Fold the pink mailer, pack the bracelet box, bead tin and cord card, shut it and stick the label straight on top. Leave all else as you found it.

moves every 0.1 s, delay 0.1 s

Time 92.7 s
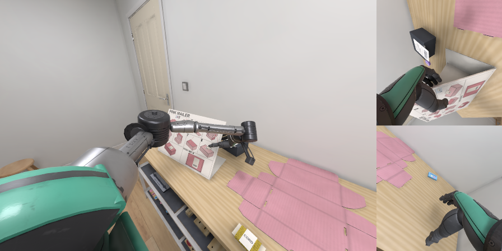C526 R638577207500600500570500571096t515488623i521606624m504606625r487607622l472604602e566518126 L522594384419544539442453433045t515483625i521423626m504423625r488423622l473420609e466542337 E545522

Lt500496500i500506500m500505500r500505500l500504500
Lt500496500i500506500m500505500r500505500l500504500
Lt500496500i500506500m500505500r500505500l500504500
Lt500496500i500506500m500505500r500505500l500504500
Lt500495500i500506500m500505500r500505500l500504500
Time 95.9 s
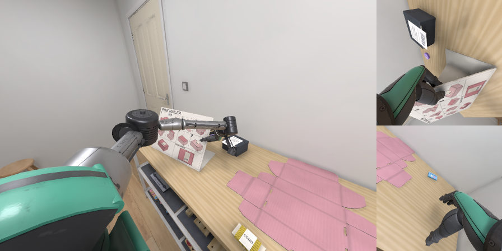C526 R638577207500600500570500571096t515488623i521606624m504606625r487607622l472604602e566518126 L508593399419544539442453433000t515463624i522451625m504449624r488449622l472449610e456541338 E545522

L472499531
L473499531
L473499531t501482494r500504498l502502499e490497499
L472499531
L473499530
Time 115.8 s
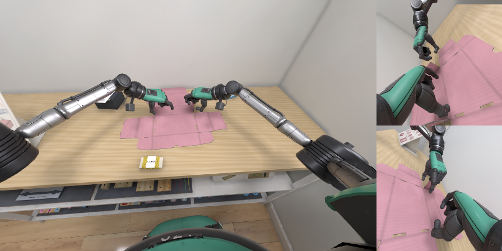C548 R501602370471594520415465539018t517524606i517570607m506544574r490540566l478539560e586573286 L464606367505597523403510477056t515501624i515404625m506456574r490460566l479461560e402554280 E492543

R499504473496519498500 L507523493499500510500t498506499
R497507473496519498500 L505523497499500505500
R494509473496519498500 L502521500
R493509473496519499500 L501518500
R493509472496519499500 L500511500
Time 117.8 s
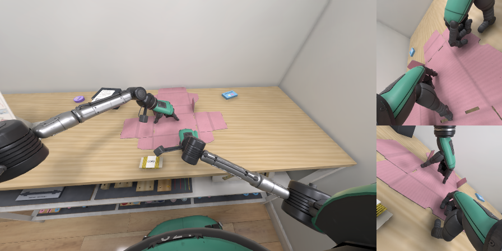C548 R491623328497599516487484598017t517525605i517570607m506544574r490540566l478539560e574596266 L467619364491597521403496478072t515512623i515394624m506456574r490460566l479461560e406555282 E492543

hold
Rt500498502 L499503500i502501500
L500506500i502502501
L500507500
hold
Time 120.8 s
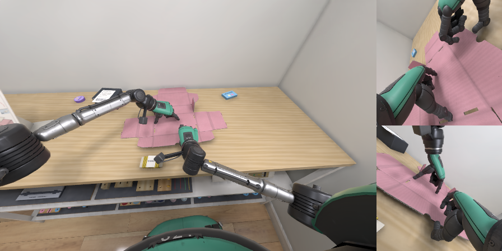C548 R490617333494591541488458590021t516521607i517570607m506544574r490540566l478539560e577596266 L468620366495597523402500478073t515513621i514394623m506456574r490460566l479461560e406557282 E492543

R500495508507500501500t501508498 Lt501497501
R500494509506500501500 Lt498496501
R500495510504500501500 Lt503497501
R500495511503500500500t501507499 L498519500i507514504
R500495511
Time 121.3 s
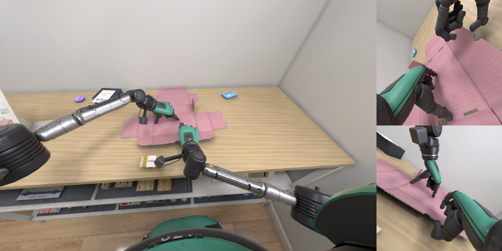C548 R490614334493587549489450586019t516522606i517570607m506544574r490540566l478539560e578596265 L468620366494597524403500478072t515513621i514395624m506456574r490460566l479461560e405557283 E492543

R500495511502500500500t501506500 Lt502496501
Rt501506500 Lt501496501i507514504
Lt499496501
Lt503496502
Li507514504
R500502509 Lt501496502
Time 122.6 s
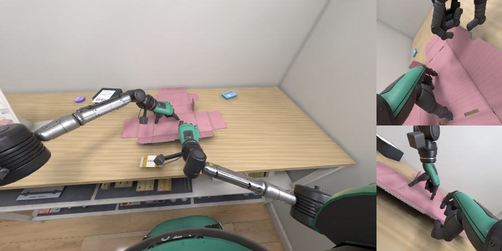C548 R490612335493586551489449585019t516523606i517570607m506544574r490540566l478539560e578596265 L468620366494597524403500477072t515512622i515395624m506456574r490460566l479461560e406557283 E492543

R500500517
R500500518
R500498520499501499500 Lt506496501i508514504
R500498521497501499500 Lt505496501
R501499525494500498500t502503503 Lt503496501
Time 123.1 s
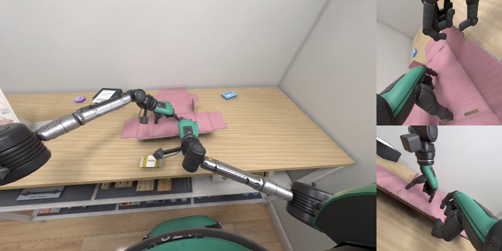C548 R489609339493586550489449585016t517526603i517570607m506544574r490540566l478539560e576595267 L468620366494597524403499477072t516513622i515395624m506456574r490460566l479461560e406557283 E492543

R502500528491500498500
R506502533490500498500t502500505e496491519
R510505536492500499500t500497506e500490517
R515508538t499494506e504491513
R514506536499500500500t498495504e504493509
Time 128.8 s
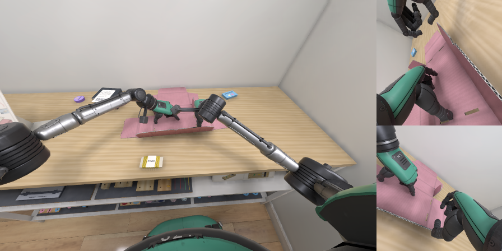C548 R506600350499598518496482598017t517524606i517570607m506544574r490540566l478539560e579586279 L468619365493597523403499477071t516511622i515394624m506456574r490460566l479461560e406556282 E492543

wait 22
R502503500499500500500t500499500i500501500
R512506486494502497500t500494500i499506500
R523510471489504495500t499489505i498512505
R528511463486505494500t498488507i498511507
R528511464486505494500
R523513475489504495500
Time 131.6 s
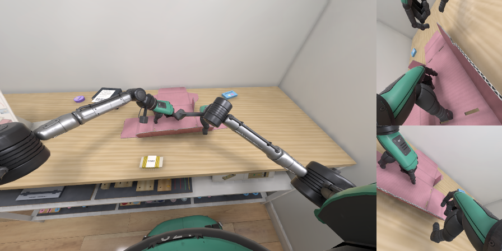C548 R514603339505600507500493600032t516515610i515580612m506544574r490540566l478539560e583587275 L468619365493597523403498478071t516511622i515394624m506456574r490460566l479461560e406556282 E492543

R518517487492503496500t499499501
R511519501495501498500t500500501
R506518512
R502511519500499499500t501500500
R499508521500498499500i500503501
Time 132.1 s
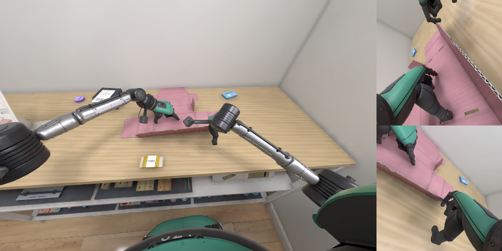C548 R522609333510599496504504600036t515511614i515580614m506544574r490540566l478539560e587587271 L468619366493597523403498477071t516511622i515394624m506456574r490460566l479461560e406556283 E492543

R495505525500497500500e495496511
R493499528500496500500
R490497528501495500500i501501500 Li506515504
R486498526501494500500
R480499521501494500500
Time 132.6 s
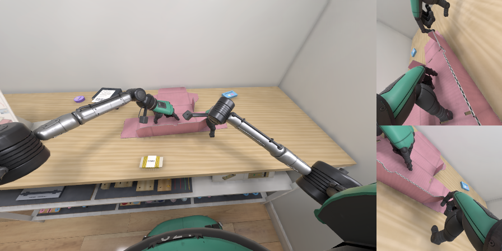C548 R520610344511599498499502600037t515511613i515583614m506544574r490540566l478539560e584585276 L468619365493597523403498478071t516511622i515394624m506456574r490460566l479461560e406556282 E492543

R476499515501493500500i501502500
R474498507501493500500
R476498501501494500500
R484499500501496501500
hold
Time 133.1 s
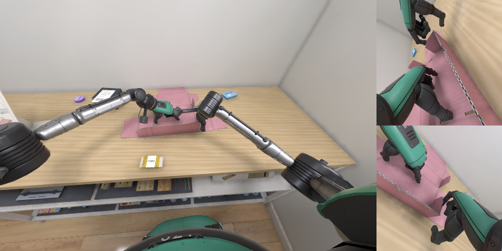C548 R509608349511599501488500599038t515511613i516584614m506544574r490540566l478539560e576585282 L468619365493597523403499477071t516511622i515394624m506456574r490460566l479461560e406556282 E492543

R499502502i500499500
hold
Ri499499500
hold
hold
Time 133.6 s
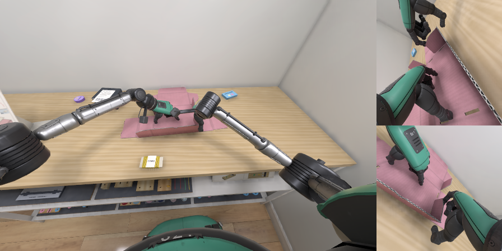C548 R507608349510599502486500599037t515511613i515583614m506544574r490540566l478539560e576586282 L468619366493597523403499477071t516511622i515394624m506456574r490460566l479461560e406556282 E492543

hold
hold
Ri500499500 Li505514504
Rt500500499i501499499
R497502502t501506493i502494493
R494503500t501511493i502489494
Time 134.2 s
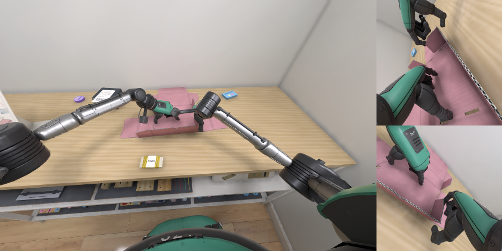C548 R507608349510599502486500599037t515511613i515583614m506544574r490540566l478539560e576586282 L468619365493597523403499477071t516511622i515394624m506456574r490460566l479461560e406556282 E492543

R492503499499500500500t501511495i501489496
R492503499t499497502i501490499
R492502499i501489499
R492502499t500496501i501492499
R493502499t501505497i500500499m500500499r500500499l501500499
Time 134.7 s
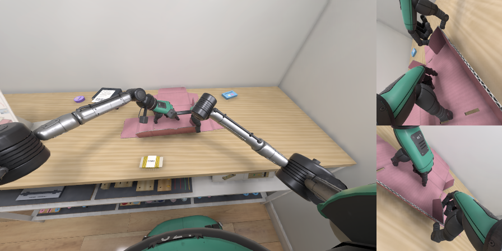C548 R504609347510599501486500599025t515515610i517568608m506544574r490540566l478539560e574586282 L468619365493597523403499477071t516511622i515394624m506456574r490460566l479461560e406556282 E492543

R494503499t501510495i500500498m500500497r500500497l501500497
R495503498t501506497i500501499
R495502498t501505499i501496499m500500497r500500497l501500497
R495502498m500500497r500500497l501500497
R495503499m500500497
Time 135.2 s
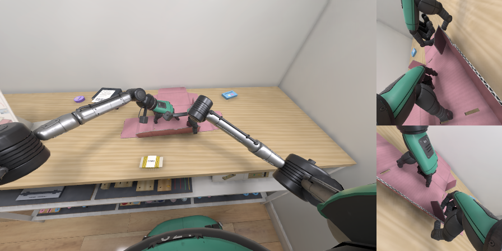C548 R501609345510599501486500599018t516522606i517566607m506544571r490540563l479539557e572587282 L468619365493597523403499477071t516511622i515394624m506456574r490460566l479461560e406556282 E492543

R496504499t500503500i500496499m500500497r500500497l500501498
R497504499t500503500i500496499m500500497l500501498
R497503499t500504499m500500497r500501498
R498503500t501504499i501497500m500500497r500501498l500501498 Li504515504
R498503501t501504499i500497500m500501498
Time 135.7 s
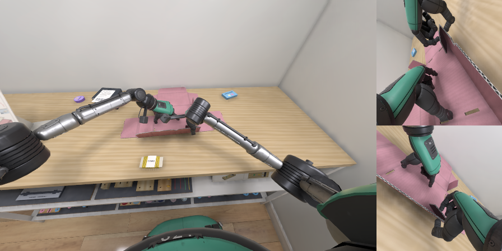C548 R500610344510599501486500599011t517526606i518561606m506544566r490540560l479540554e571588282 L468619365493597523403499477071t516511622i515394624m506456574r490460566l479461560e406556282 E492543

R498504502r500501499l500501499
Rt500502499i500497500r500502499
Rt500502500
Rt500502500m500500501
Rt500502500i500498500
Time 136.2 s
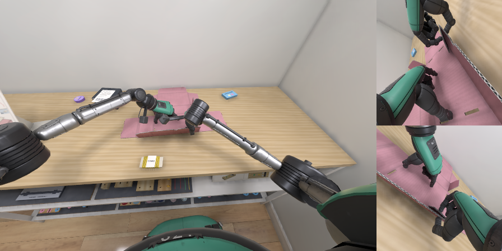C548 R499611343510599501486500599006t517530605i519558607m506545564r490542558l478541552e570588282 L468619365493597523403499478071t516511622i515394624m506456574r490460566l479461560e406556282 E492543

Rt500502499i500497499
Rt500502499
Ri500497499l500500501
hold
R500502503 Li505514504
Ri501496499
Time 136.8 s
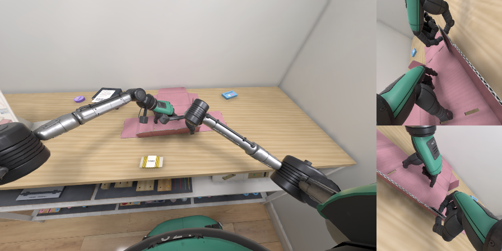C548 R499611344510599501486500599003t517532606i519557607m506545565r490543558l478541553e570588282 L468619365493597523403499478071t516511622i515394624m506456574r490460566l479461560e406556282 E492543

hold
Rt500501500i500497499
R500502503499500499500i500499500
R499501503t500499500i500501500
Rt500498500i500502500
R499501503t500497500i500502500
R501497503499499501500t500497500i500503500
R502492503499497503500t500496501i500503500
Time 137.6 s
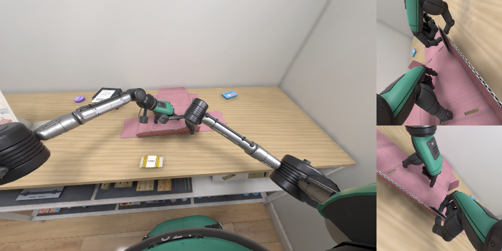C548 R499611344511599501487500599006t517530606i519559607m506545565r490543558l478541553e570588282 L468619365493597523403499478071t516511622i515394624m506456574r490460566l479461560e406556282 E492543

R504484504499494505500t499497500i499503499
R506478506499491506500t499498499
R509477509499488506500
R513482512499486506500t500502499i499502500m500499502r500500502l500500501
R517489515499483505500t501503500i500502501m500499505l500500503
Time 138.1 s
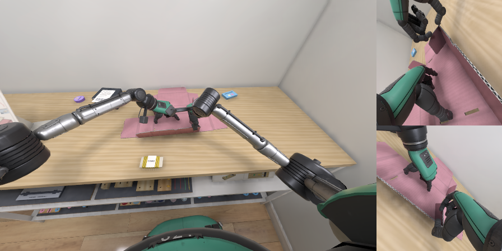C548 R501602345503600501475500597012t516526606i518562607m506545565r490543558l478541553e575586282 L468619365493597523403499478071t516511622i515394624m506456574r490460566l479461560e406556282 E492543

R520495517500481503500m500500506r500497504l501498505e526487496
R522498517501480503500i500501501m500500506r500498504
R523499515501480503500m500500504r500500503
R524500512501480503500r500501503l500500502
R524500511501480502500m500500501r500500502
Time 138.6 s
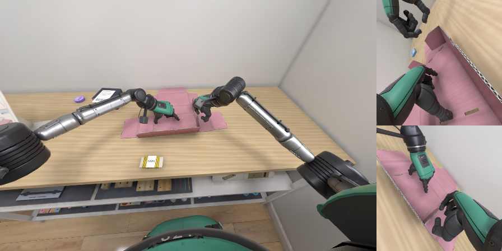C548 R510599351497600501446497584010t517529606i518565608m506544573r490541563l479539558e587580280 L468620366493597523403499478071t516511622i515394624m506456574r490460566l479461560e406556282 E492543

R524501510501480502500m500500501r500499503
R524504510501480502500r500499501
R523507510501480503500r500500501
R522510511501479503500
R522512512501479502500 Li506515504
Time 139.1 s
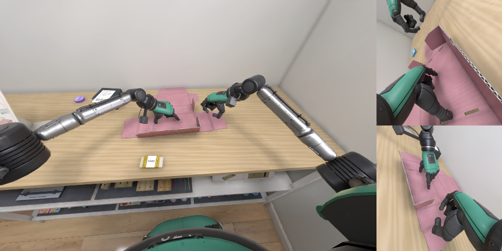C548 R522599355492600502421492560010t517529606i518565608m506543574r490540565l478539559e594576277 L468620366493597523403499478071t516511622i515394624m506456574r490460566l479461560e406556282 E492543

R521512513501480502500
R521513513501480502500
R521513512501479502500
R521513512502479502500
R521513512502480502500
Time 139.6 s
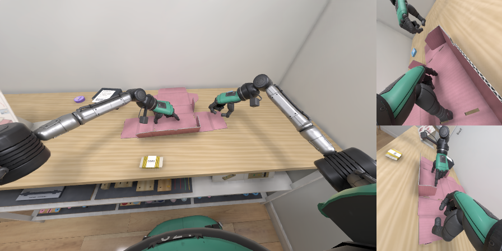C548 R533605360487599501405488529010t517529606i518565608m506543574r490541566l478539559e592574281 L468620366493597523403499477071t516511622i515394624m506456574r490460566l479461560e406556282 E492543

R521515512501480502500
R521516512501481502500
R519519511501484502500
R517524508500489501500
R512527505500494500500 Li505514504
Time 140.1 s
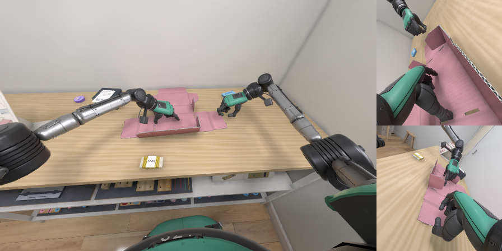C548 R543611365483599499402483497010t517529606i518565608m506543574r490541566l478539559e585571289 L468620366493597523403499477071t516511622i516394624m506456574r490460566l479461560e406556282 E492543

R508527504
R504523503
R501519502
R500512502
hold
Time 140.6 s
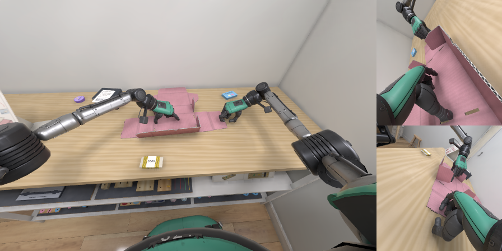C548 R547623366483598498402483491010t517529606i518565608m506543574r490541566l478539559e581572291 L468620366493597523403499477071t516511622i515394624m506456574r490460566l479461560e406556282 E492543

hold
Rt500499501
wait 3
Rt500499502
hold
hold
R500504502499499500500
hold
Li505515504
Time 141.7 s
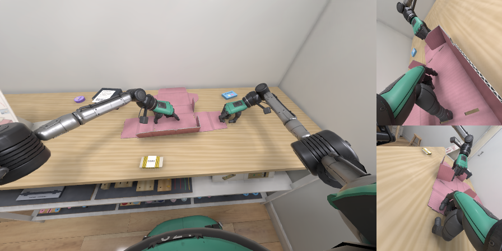C548 R547623366483599498402483491009t518530606i518565608m506543574r490541566l478539559e581572292 L468620366493597523403499477071t516511622i515394623m506456574r490460566l479461560e406556283 E492543

Rt499498501
hold
hold
Rt499497502 Li504515504
hold
hold
hold
hold
hold
hold
Li505515504
hold
hold
Lt502497501
hold
hold
Rt500497501
Li506514504
hold
Rt499497501
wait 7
Rt500498502
hold
R499503503t500498501
R495503503
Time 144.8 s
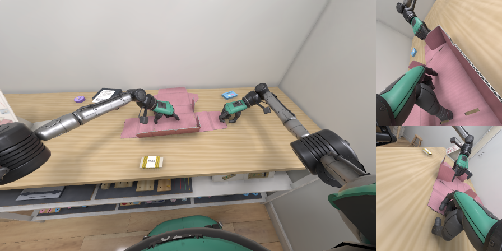C548 R547623366483599498402483490010t518529606i518565608m506543574r490541566l478539559e581571292 L468620366493597523403499478071t516511622i515394624m506456574r490460566l479461560e406556283 E492543

R491503502
R489503501t499500500
R489503501
R489503501
R491502501t500501500
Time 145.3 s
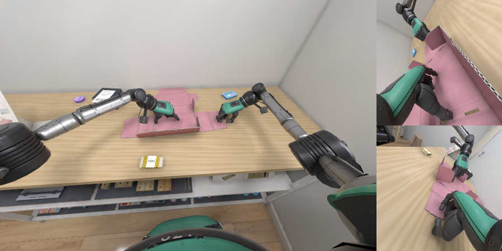C548 R543623366484599498402483491011t517528606i518565608m506543574r490541566l478539559e580572292 L468620366493597523403499478071t516511622i515394624m506456574r490460566l479461560e406556282 E492543

R493502501500500501500
R494501502499500503500t500502499 Li505514504
R494499502499500506500
R494495502499500509500
R494492501499500511500t500503498 Lt502497500
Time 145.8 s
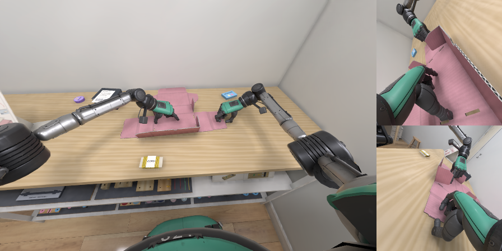C548 R541622366479598498403479491013t517526608i518565608m506543574r490541566l478539559e579573292 L467619366494597523403499478071t516511622i515395624m506456574r490460566l479461560e405557282 E492543

R493490501498500510500
R492490501499500508500
R490489501499500505500 Lt502497501
R488488501499500503500 L497519498
R485487501
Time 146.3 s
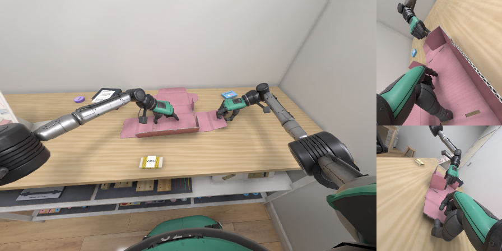C548 R540616365467594497406467492014t517525608i518565608m506543574r490541566l478539559e579573291 L467619366494597523402499478070t516511622i515397624m506456574r490460566l479461560e405557282 E492543

R482487500500500499500
R478488500500500498500
R474489499
R473493499
R473499499t499501502
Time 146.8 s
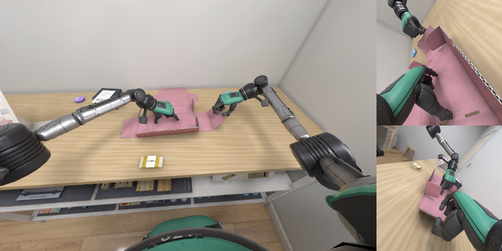C548 R533608365468595497406468492010t518529603i518565608m506543574r490541566l478539559e580573291 L468619366494597523403499478069t515511622i515397624m506456574r490460566l479461560e405557283 E492543

R476507500499500498500
R479514500499500494500e496502501 Lt504498500
R485516501500500493500t499496505
R492514502t499494506
Rt500497502
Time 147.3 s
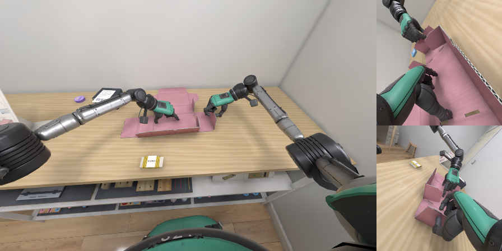C548 R524610363475597497404475491009t517529605i518565608m506543574r490541566l478539559e579574291 L468619366494597523403499478069t515510622i515396624m506456574r490460566l479461560e406556282 E492543

L497518498
Rt500499501
hold
Rt500501500
hold
hold
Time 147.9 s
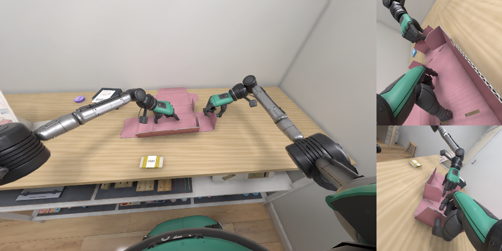C548 R524610363475597498404475491012t517527607i518565608m506543574r490541566l478539559e579574291 L468619366494597523402499478069t516510622i515396624m506456574r490460566l479461560e406556282 E492543

hold
Rt501502499
hold
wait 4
Rt501502499
hold
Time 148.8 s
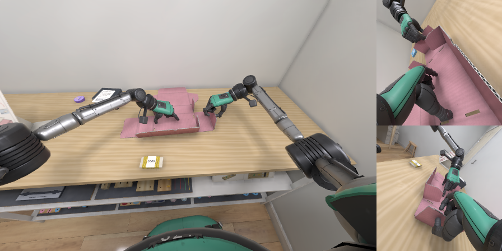C548 R524610363475597498404475491011t517528606i518565608m506543574r490541566l478539559e579574291 L468619366494597523402499478069t516510622i515396624m506456574r490460566l479461560e406556282 E492543

hold
Rt500502499
hold
hold
hold
hold
Rm499500500
hold
hold
hold
hold
hold
Rm501499500
hold
Rt501502499
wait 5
R500503501499500498500t500501500i500496500
R501504502500500496500t500501500i500495500
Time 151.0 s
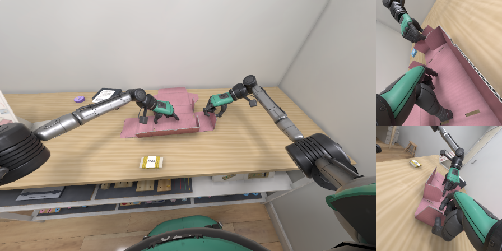C548 R524610363475597498404475491010t518529606i518565608m506543574r490541566l478539559e579574291 L468619366494597523402499478069t516510622i515396624m506456574r490460566l479461560e406556282 E492543

R501505502500500494500t500500501i500495500
R501505502500500494500t501500500i501495500
R501505502500500494500t500500499i501495500m500501500
R501505502501500494500t500500499i501495500
R500504502501500493500i501495500
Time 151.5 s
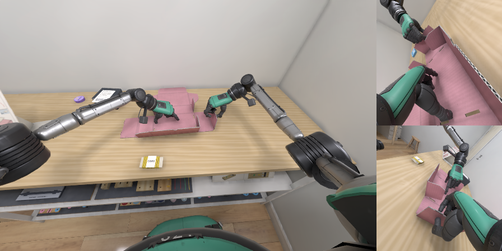C548 R525611363483599498402483491006t518529606i519558608m507543574r490541566l478539559e579573291 L468619366494597523402499478069t516510622i515396624m506456574r490460566l479461560e406556282 E492543

R498502502500500492500i500495500
R495497501500500491500t500502500i500499499
R491493501501500490500t500506499i500497497m500500497r500500498l500500498
R487488501501500488500t501509497i501495495r500500497l501500497
R482487500501500485500t501509496i501494496m500500497
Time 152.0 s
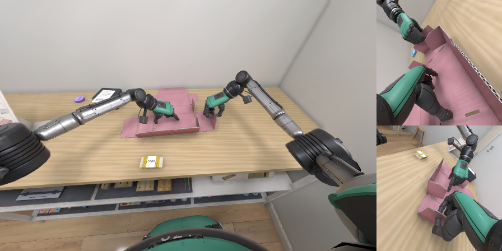C548 R524610363498600500400498491003t517530606i519552607m507544574r490541565l478539559e578572293 L468619366494597523402499478069t516510622i515396624m506456574r490460566l479461560e406556282 E492543

R477485499501500483500i501497498m500500497r500500497l501501497
R473486499501500482500m500500497r500500497
R471488498501500482500l500500498
R469492498501500482500m500500497r499500497l500500498
R470495498501500484500t500507493m500500497l500500498
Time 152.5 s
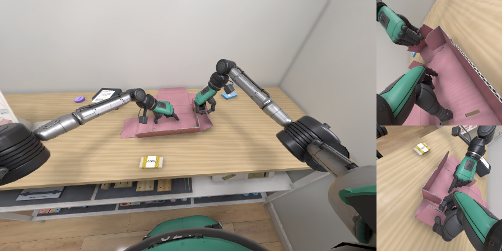C548 R516603362527596502404527491001t518532609i520549604m506546571r491541561l479540555e571566299 L468619366494597523402499478069t516511622i515396624m506456574r490460566l479461560e405557282 E492543

R472497498501500486500t500505495i500496497m500500497r500501497l500501498
R476500499501500489500t500504496i500494496m500500497l500501498
R480502499500500491500m500500497r500501498
R488503501t500503497i502492495r499501499l500501499
R494503501
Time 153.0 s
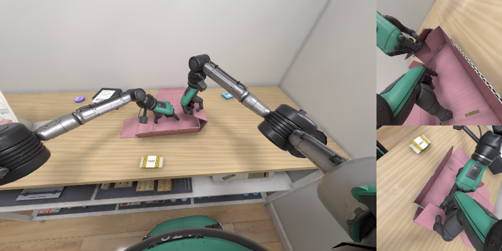C548 R504601361548588505413548492001t518534606i519553607m506546566r490541557l478541552e558561305 L468619366494597523402499478069t516510622i515396624m506456574r490460566l479461560e406557282 E492543

Rm500499498r500501499
hold
R500503502499499500500
hold
hold
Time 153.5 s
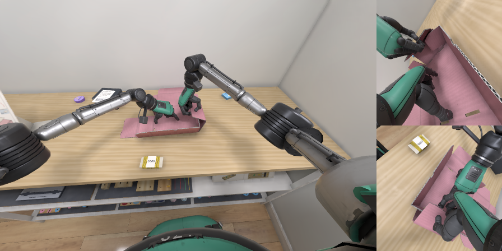C548 R503601361550587505414550492000t518534606i521553607m506545563r490542556l478542551e556561305 L468619366494597523402499478069t516510622i515396624m506456574r490460566l479461560e406556282 E492543

hold
Rt500502498i500491494
hold
hold
R511498503499500509500t500502498i501493495
R523493505498500516500t500501500i500498499
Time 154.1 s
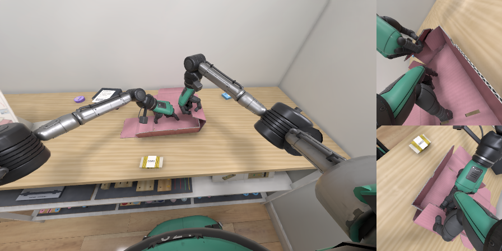C548 R503601361550586505414550492001t518533606i519553607m507545563r490542556l478542551e556561305 L468619366494597523402499478069t516510622i515396624m506456574r490460566l479461560e406557282 E492543

R533491506497500521500t500499500i500501500
R533492506497500521500i499503501
R533496506497500521500t500497500i499504501
R533499506497500520500t500497500
R532499506497500520500t500494501i499507500m500500502r500499501l500499501
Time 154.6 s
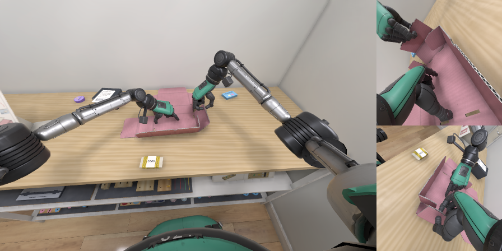C548 R515597362521598502403521491003t518532607i519555607m507545563r490542556l478542551e572565300 L468619366494597523402499478069t516510622i515396624m506456574r490460566l479461560e406557282 E492543

R530496507498500520500t499491500i498513500m500499505r500497503l500500503
R526490506498500520500t499491501i498513501m500498507r500498506l501498505e518502490
R522487505498500519500t499495500m500499508l500499503
R513490504499500512500t500500499r500500503l501498504
R505497503499500505500t500502499m500500504r500500502l500499504
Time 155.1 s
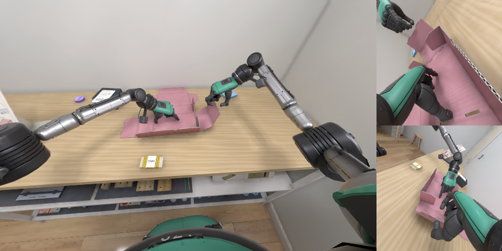C548 R528593363487599499401487490020t517521607i517569608m507543570r490540561l478540555e582567294 L468619366494597523402499478069t516510622i515396624m506456574r490460566l479461560e406556282 E492543

Rt500502499r500500502l501499503
Rr500500502
Rr500500502l500500501
Rr500500502l500500501
hold
hold
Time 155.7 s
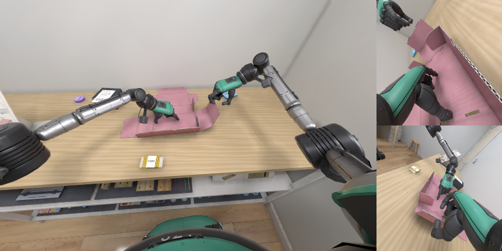C548 R529591364482598498402482491018t517523606i517570608m506543574r490540566l479539560e582568293 L468619366494597523402499478069t516510622i515396624m506456574r490460566l479461560e406556282 E492543

hold
hold
R500502502
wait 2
R500502503
Rt500500501i500501502
Rt501495509i498508510
Rt502482517i498521517
Rt500472516i499528513
Rt499471508i500522506
Rt498482500i501511500
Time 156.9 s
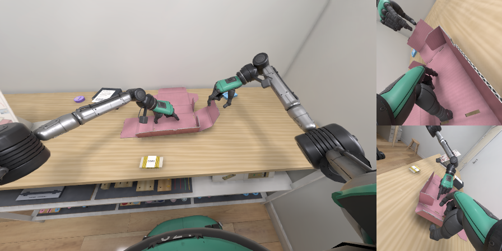C548 R529592364482598498402482491045t518507623i514591624m506543574r490540566l479539560e582568293 L468619366494597523402499478069t516510622i515396624m506456574r490460566l479461560e406556282 E492543

Rt498492499i501506499
Rt498497499i500504499
hold
hold
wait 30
R486504517504501497500t500509501i500496501
